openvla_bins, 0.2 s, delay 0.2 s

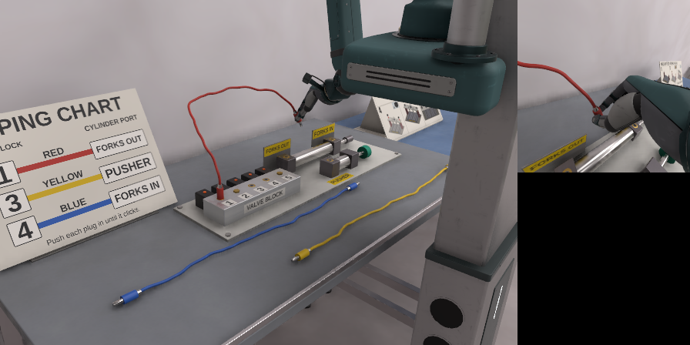R 116 -164 1359, -54 64 55, 16 -56 81, 3, tips 16 34 124, 16 59 126, 7 45 63. Base. Camera 1403, 1 -91 -41

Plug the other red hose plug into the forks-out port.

123 139 116 119 125 154 0 128 128 128 128 128 128 128 128 128 128 128 128
